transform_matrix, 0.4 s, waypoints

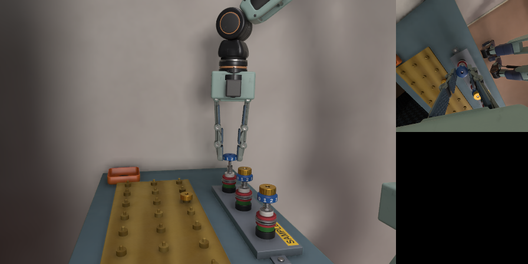R 360 -275 966, 0 0 -100, -97 26 0, 32. Base. Camera 568 377 1125, -19 -97 -17, -98 20 1
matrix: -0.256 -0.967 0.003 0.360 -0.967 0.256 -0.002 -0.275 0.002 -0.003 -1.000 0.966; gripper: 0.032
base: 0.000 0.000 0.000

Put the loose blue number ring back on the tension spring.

matrix: -0.249 -0.968 0.005 0.360 -0.968 0.249 -0.008 -0.275 0.006 -0.007 -1.000 0.958; gripper: 0.027
base: -0.001 -0.001 -0.001
